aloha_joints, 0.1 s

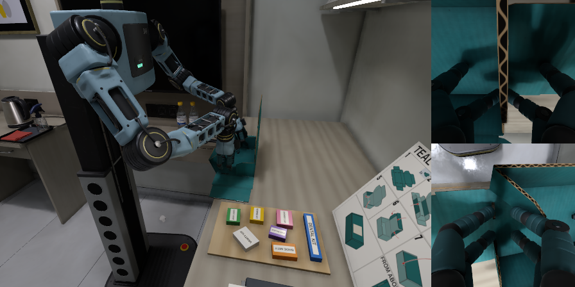R joints 28 18 -62 94 38 -80 -23, 386 5 895, 3 22 -97, 14 96 22, 18, tips 19 -18 131, 19 17 131, -19 19 132, -19 -18 131. L joints 12 42 -43 102 26 -63 -55, 454 213 874, 36 -6 -93, 15 99 -1, 88, tips 19 53 130, 19 -51 131, -19 -7 126, -19 7 126. Torso joints 863. Base. Camera 420 -767 1389, -9 88 -46, 100 8 -2
[0.208, 0.734, -0.759, 1.779, 0.462, -1.107, -0.953, 0.79, 0.019, 0.053, 0.130, 0.019, -0.051, 0.131, -0.019, -0.007, 0.126, -0.019, 0.007, 0.126, 0.497, 0.314, -1.081, 1.635, 0.672, -1.403, -0.400, 0.16, 0.019, -0.018, 0.131, 0.019, 0.017, 0.131, -0.019, 0.019, 0.132, -0.019, -0.018, 0.131, 0.863, 0.000, 0.000, 0.000]

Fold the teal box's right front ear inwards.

[0.199, 0.723, -0.767, 1.752, 0.440, -1.077, -0.949, 0.78, 0.019, 0.052, 0.131, 0.019, -0.053, 0.132, -0.019, 0.004, 0.120, -0.019, -0.004, 0.120, 0.529, 0.216, -1.133, 1.564, 0.619, -1.478, -0.343, 0.18, 0.019, -0.018, 0.131, 0.019, 0.018, 0.131, -0.019, 0.018, 0.131, -0.019, -0.018, 0.132, 0.862, 0.000, 0.000, 0.000]
